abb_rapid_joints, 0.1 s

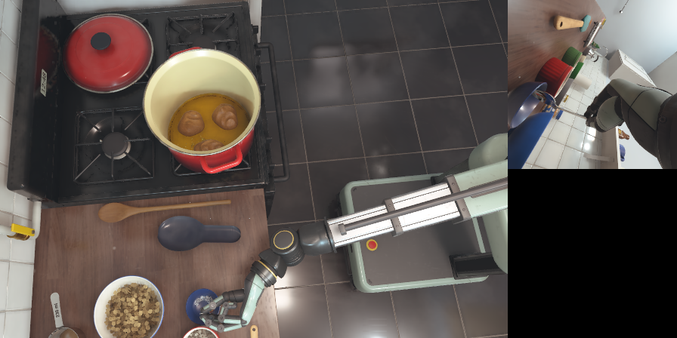R joints -9 76 112 112 116 -36 155, 840 220 135, 100 7 -1, -7 99 10, 0, tips 14 40 124, 24 50 126, 5 53 126, -11 43 56. Torso joints 700. Camera 739 177 1059, -4 -29 -96, -100 10 1
MoveAbsJ [-8.9,75.6,111.6,111.6,116.2,-36.3,155.5], vmax, fine, tool0;
g_MoveTo 0.0;
Set_thumb [13.8,40.0,124.1];
Set_index [23.7,50.0,125.6];
Set_middle [5.1,52.7,125.5];
Set_ring [-10.7,42.8,55.5];
Set_torso [700.3];

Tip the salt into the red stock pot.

MoveAbsJ [-8.8,74.5,113.4,113.4,116.9,-37.1,153.9], vmax, fine, tool0;
Set_thumb [16.2,56.5,117.6];
Set_index [20.9,40.2,121.5];
Set_middle [5.3,44.9,121.1];
Set_ring [-10.2,42.4,55.7];
